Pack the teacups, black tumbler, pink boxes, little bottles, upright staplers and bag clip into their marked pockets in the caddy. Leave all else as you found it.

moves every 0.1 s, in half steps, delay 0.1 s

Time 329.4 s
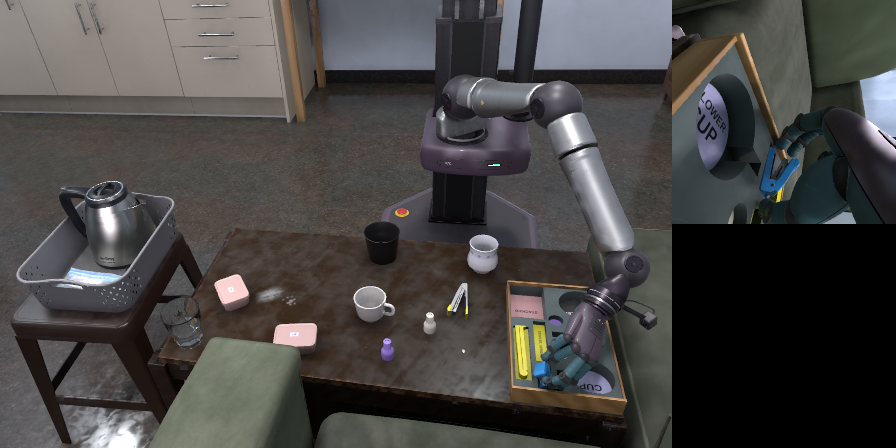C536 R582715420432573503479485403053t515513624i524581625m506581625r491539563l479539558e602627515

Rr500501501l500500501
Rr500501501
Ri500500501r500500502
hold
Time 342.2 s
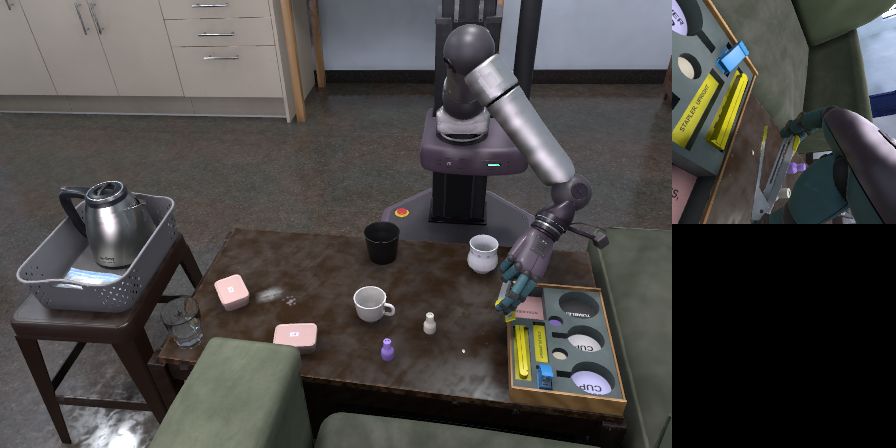C536 R571701457445584507467485407091t515495624i524598626m506603625r490543556l478541551e558598526

R543512457511498543500
R543514459511498543500
R543518459511498541500
R541522459511496539500
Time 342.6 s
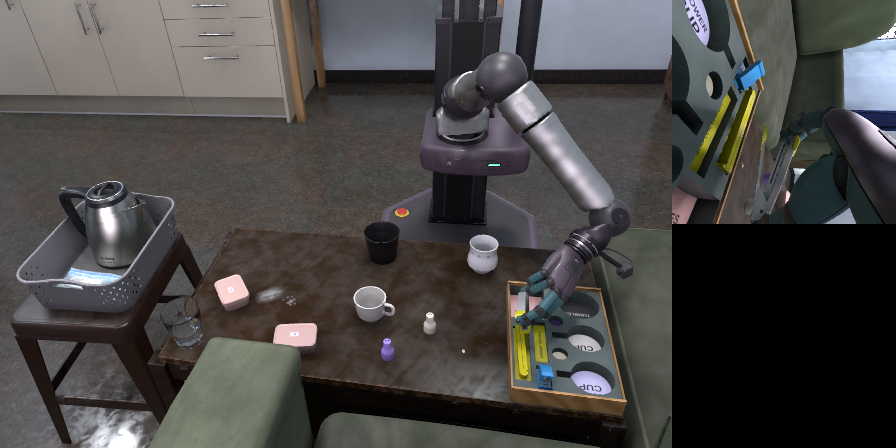C536 R579703449424563512472485405091t515495624i524598626m506603625r490543556l478541551e576613515

R539528461511496537500
R535534466508498529500
R526536476505498520500
R515524485t499515502
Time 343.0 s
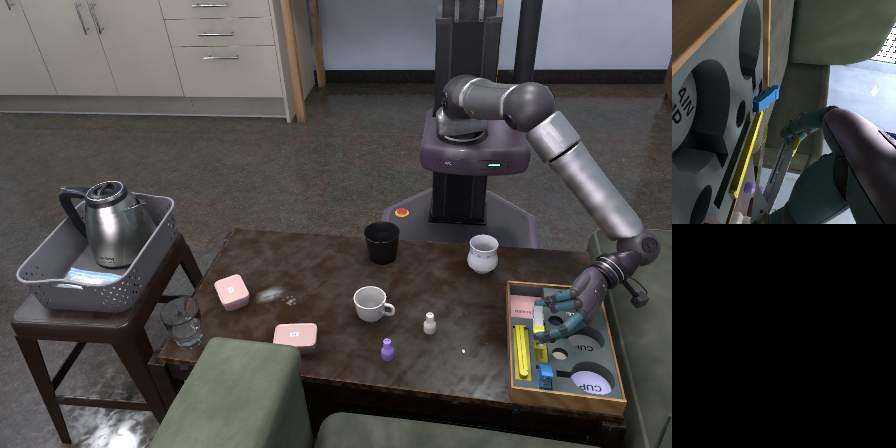C536 R585708443414548514476485404091t515495624i524598626m506603625r490543556l478541551e586625511

hold
hold
hold
R498504500500498500500
R496508500500496498500
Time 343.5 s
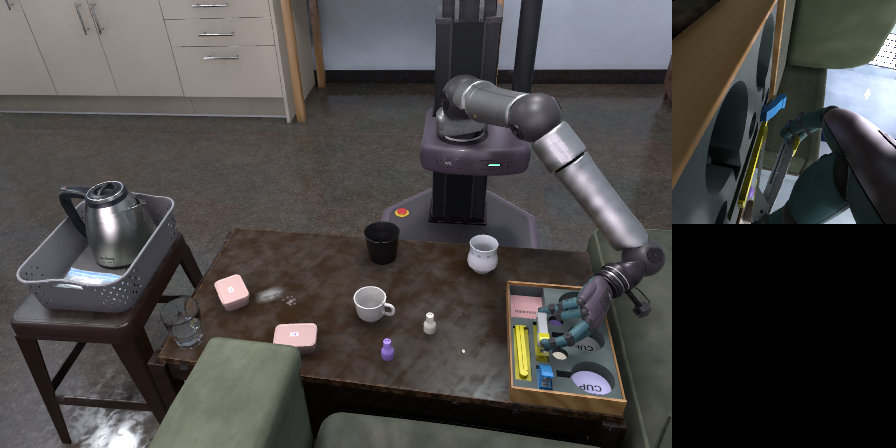C536 R586710441412545513477485404091t515495624i524598626m506603625r490543556l478541551e590630510

R496514500
R496514500
R498516500
R498514500500500500500t499511501i500496500m500492501
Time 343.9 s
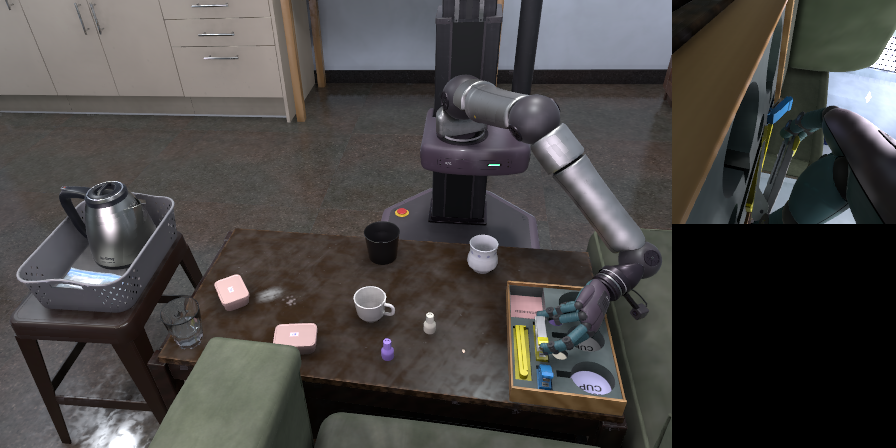C536 R586713441412546512479485403091t515495624i524598626m506603625r490543556l478541551e590631510

R500510502t500504500i500499500m500497500
R500506502t500499500i500501500m500501500
Rt500497500i500503500m500503500
Rt500496500i500504500m500504500
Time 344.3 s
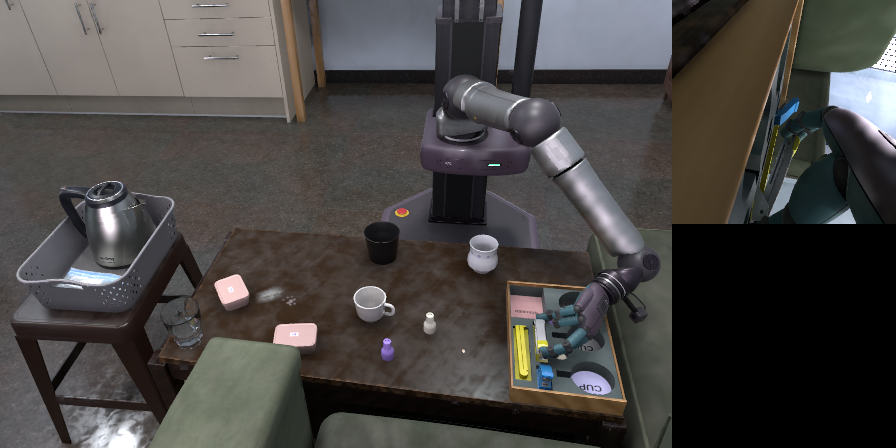C536 R586715441412546512479485403095t515492624i524599625m506605625r490543556l478541551e590633510

Rt500495499i500503500m500503500r500498504l500500503
Ri500504499m500501500l500499503
Ri500503499r500498507l501498506
R502494500m500499501r500500504l501499504
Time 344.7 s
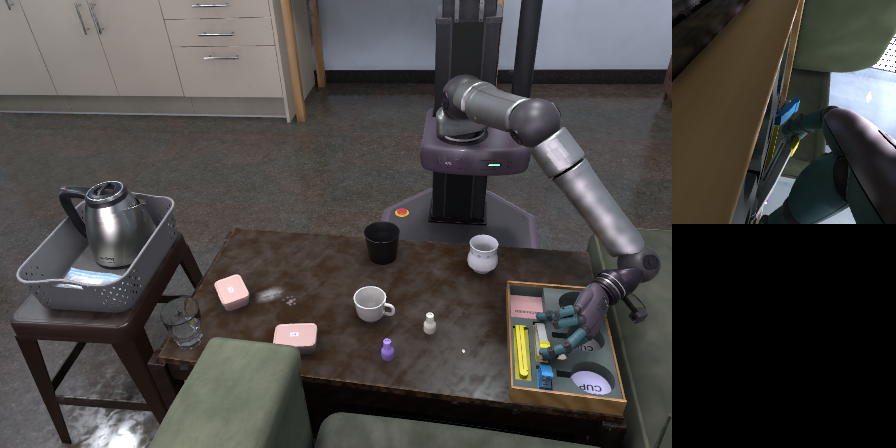C536 R586715441412546512479485403096t515488623i524604625m506607625r490541559l478541554e590633510

R510478501r500500504l500500503
R518454499l500500502
R518424499r500499503
R512398499r500500502
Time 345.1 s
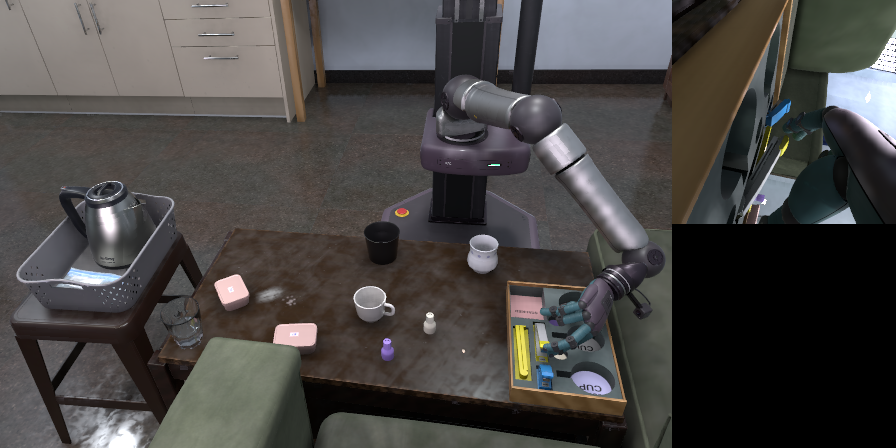C536 R588708441412546512479485403096t515488623i524605624m506606626r490541565l478540558e590629511

R504384500r500500502l500500501
R500386500
R500406502
R500430502l501499501
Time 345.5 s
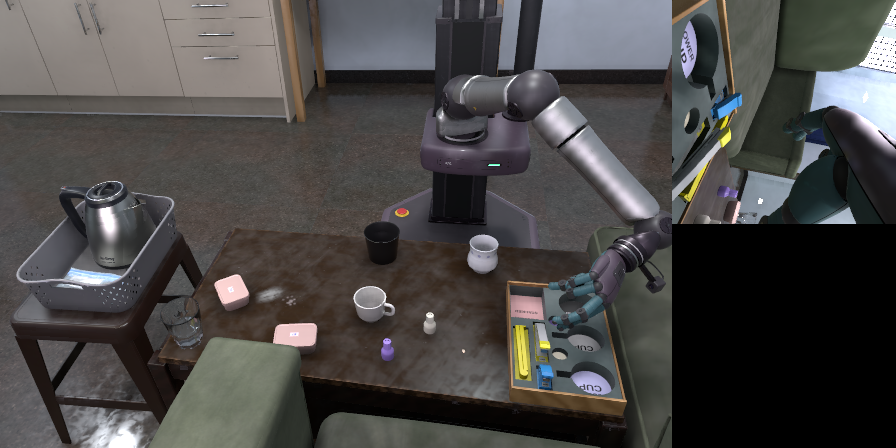C536 R589689440412546512479485403096t515488623i524605624m506606626r490541566l478540559e588617515

R500460502
hold
R498494502
hold
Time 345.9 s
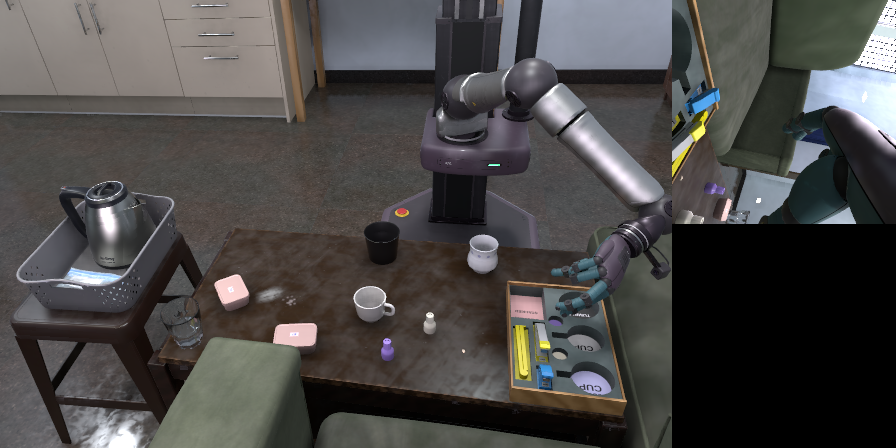C536 R589684440412546512479485403096t515488623i524605624m506606626r490541566l479539560e588614516

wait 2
R496498498
R491496489494498498500
R480492474488496493500
R469488462481492491500
